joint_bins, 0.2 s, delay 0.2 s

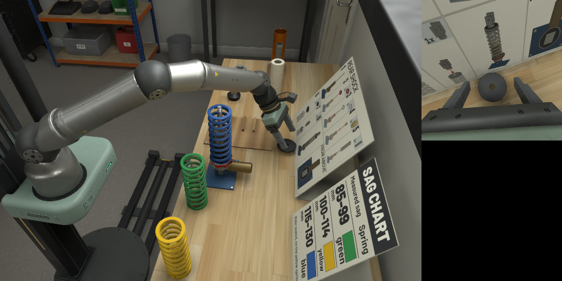R joints -16 60 29 62 -63 52 -102, 738 303 55, 51 -13 -85, -26 -97 0, 86. Torso joints 460. Camera 667 -542 800, -17 72 -68, 98 19 -4

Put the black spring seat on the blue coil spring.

128 128 128 128 128 128 128 200 128
